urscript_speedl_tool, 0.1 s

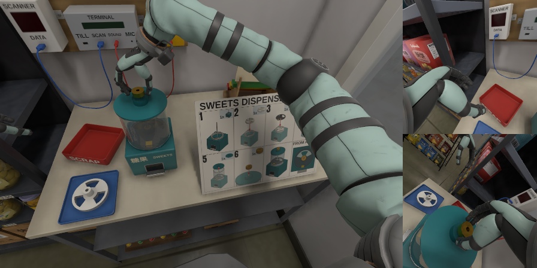R -151 278 383, 0 100 0, -100 0 3, 38, tips 13 13 104, 18 64 105, 3 64 105. L -370 282 255, 25 82 51, 90 0 -44, 46, tips 13 -10 105, 18 -68 105, 3 -69 105. Base. Head -19 42. Camera 569, 3 75 66, 100 -4 0

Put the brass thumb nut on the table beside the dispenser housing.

speedl(in_tool([-0.002, 0.004, 0.002, 0.00, 0.00, 0.00]), a=5) # right
rq_move(134) # right
set_thumb([0.000, 0.000, 0.000]) # right
set_index([0.000, 0.000, 0.000]) # right
set_middle([0.000, 0.000, 0.000]) # right
speedl(in_tool([0.000, 0.000, 0.000, 0.00, 0.00, 0.00]), a=5) # left
rq_move(108) # left
set_thumb([0.000, 0.000, 0.000]) # left
set_index([0.000, 0.000, 0.000]) # left
set_middle([0.000, 0.000, 0.000]) # left
set_base([0.000, 0.000, 0.00])
set_head([0.00, 0.00])
